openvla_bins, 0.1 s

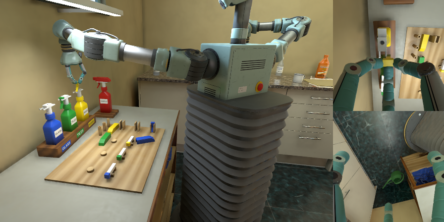R 488 -294 1290, -2 93 36, -86 17 -48, 142, tips 0 -82 147, 71 41 147, -71 41 147. L -458 -149 986, 0 89 45, 92 -18 35, 8, tips 0 17 146, 14 -9 146, -2 -1 144. Base. Camera 494, 2 -93 -36

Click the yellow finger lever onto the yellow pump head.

128 128 128 128 128 128 255 128 128 128 128 128 128 128 128 128 127 127 128 129 128 127 0 128 128 128 128 128 128 128 128 128 128 128 128
